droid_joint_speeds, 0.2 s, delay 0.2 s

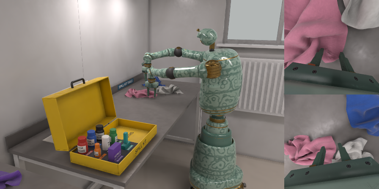R joints 110 25 -117 52 -96 93 -153, 644 -260 114, 1 1 -100, -53 -85 -1, 41. L joints 88 -15 -92 36 113 -99 -17, 567 -73 19, 0 0 -100, -99 15 0, 51. Torso joints 288. Base. Camera 147 1962 667, 23 -93 -30, -97 -24 -1

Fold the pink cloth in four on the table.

[0.00, -0.01, 0.00, -0.01, 0.00, 0.00, -0.01, 0.63, -0.02, 0.01, -0.01, 0.02, -0.02, 0.02, 0.00, 0.54, 0.000, 0.000, 0.000, 0.00]
